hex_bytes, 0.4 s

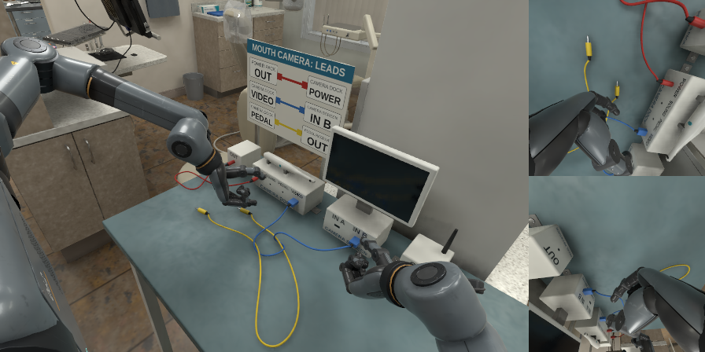R 206 466 400, -6 11 99, -31 94 -13, 10, tips 16 28 123, 25 66 125, 6 44 75, -13 40 66. L -3 485 607, 96 27 11, 26 -96 14, 45, tips 17 -7 119, 28 -92 125, 6 -43 75, -13 -40 66. Base. Camera 586, 2 59 81, 100 -3 0

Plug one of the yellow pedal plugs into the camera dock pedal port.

800800800800800800E43800800800800800800800800800800800800824794828B16BEF715CE080373C7AD7EE8D1759800800800800800800800800800
